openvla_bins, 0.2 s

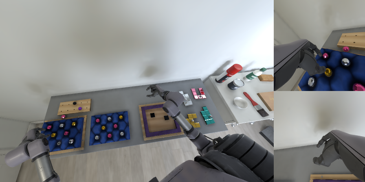R 87 13 722, -74 30 60, 11 -83 54, 22, tips 15 21 125, 23 72 126, 5 43 74, -11 40 66, -27 38 59. L -630 290 649, -1 29 96, 85 51 -14, 23, tips 15 -20 125, 23 -73 126, 5 -44 74, -11 -40 66, -27 -38 59. Base. Camera 802, 0 -45 -89

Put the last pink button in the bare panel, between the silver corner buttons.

128 128 128 128 128 128 59 128 128 128 128 128 128 128 128 128 128 128 128 128 128 128 128 128 128 128 128 128 61 128 128 128 128 128 128 128 128 128 128 128 128 128 128 128 129 133 128
